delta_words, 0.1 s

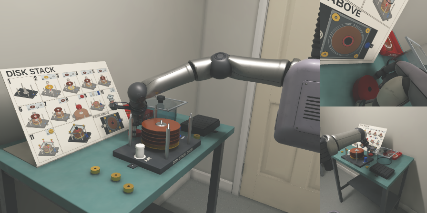R -80 370 947, 0 100 0, -2 0 100, 29, tips 12 10 105, 13 66 105, 5 37 59, -8 34 53. Base. Camera 388, 1 27 96, 100 -5 0

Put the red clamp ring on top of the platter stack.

R up 34 close 15t501521496i502479496m500500498r500500498 B500500500
